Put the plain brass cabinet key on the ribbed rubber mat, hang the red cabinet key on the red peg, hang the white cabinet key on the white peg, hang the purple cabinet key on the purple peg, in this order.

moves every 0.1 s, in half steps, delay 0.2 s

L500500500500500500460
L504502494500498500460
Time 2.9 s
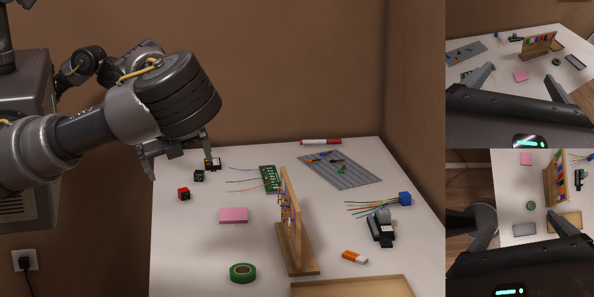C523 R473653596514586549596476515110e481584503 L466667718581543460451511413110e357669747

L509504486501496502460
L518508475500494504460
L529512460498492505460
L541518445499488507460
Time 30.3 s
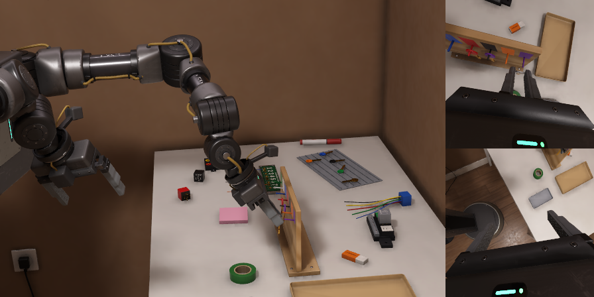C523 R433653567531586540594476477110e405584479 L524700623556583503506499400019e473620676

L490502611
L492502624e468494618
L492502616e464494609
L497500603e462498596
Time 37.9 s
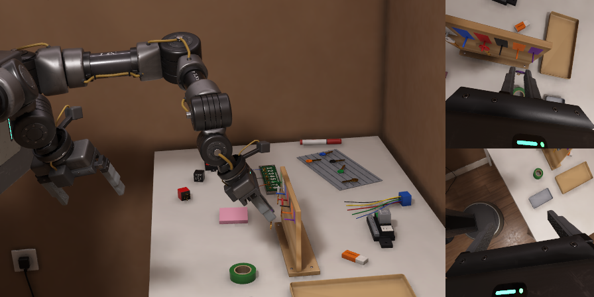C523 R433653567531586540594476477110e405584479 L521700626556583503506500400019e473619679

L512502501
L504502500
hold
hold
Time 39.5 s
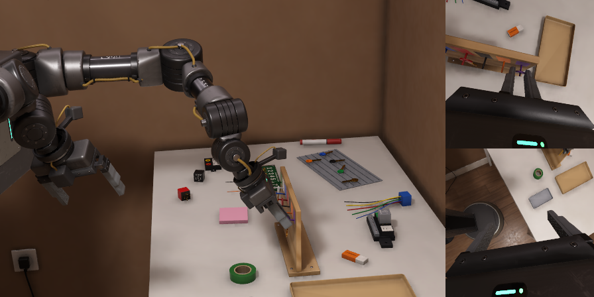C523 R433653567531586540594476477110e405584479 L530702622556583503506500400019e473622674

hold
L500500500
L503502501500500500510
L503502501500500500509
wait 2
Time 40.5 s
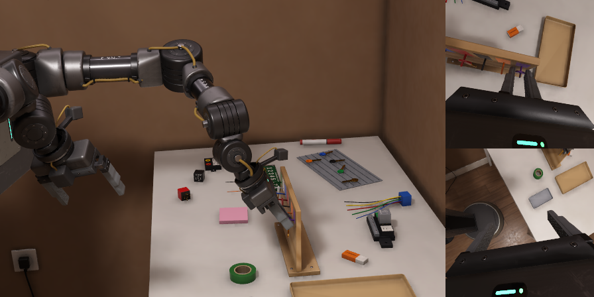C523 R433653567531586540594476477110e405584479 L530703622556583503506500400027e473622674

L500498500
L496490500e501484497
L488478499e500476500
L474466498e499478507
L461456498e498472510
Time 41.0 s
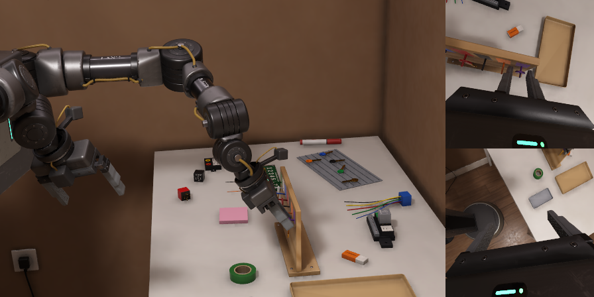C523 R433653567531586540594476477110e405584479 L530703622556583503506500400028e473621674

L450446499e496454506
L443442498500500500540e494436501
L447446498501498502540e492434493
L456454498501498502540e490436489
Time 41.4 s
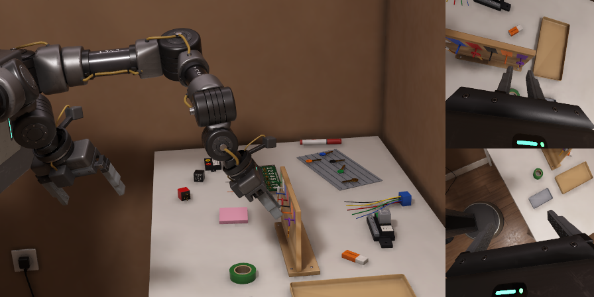C523 R433653567531586540594476477110e405584479 L523693622556583502505499400028e473614675

L469470500501500502540e491450487
L479482499501500502540e493464490
L491492500500500500540
L498496501500500500535
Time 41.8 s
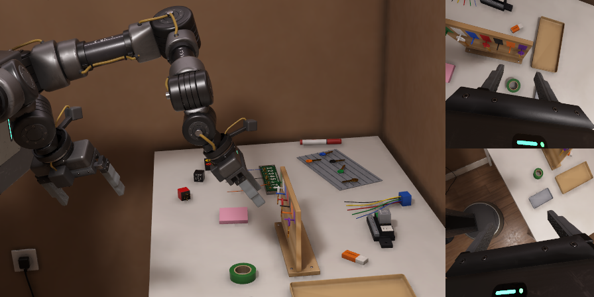C523 R433653567531586540594476477110e405584479 L513684621556583503506500400069e471601674

hold
hold
hold
hold
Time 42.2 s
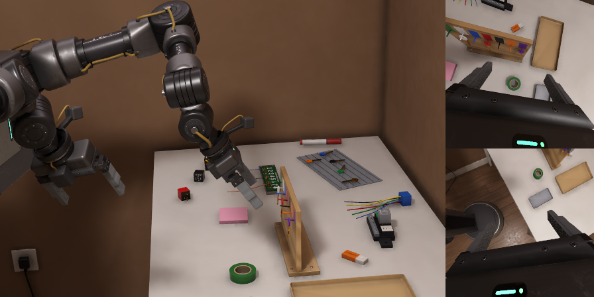C523 R433653567531586540594476477110e405584479 L512683621556583503506500400110e470599674

hold
hold
hold
hold
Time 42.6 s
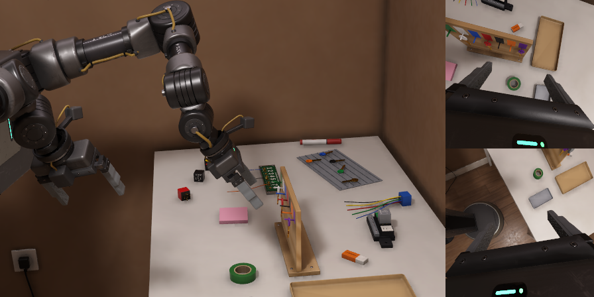C523 R433653567531586540594476477110e405584479 L512683621556583503506500400110e470599674

hold
hold
hold
hold
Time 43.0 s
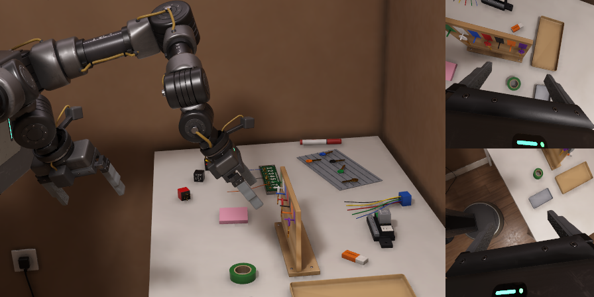C523 R433653567531586540594476477110e405584479 L512683621556583503506500400110e470599674

done
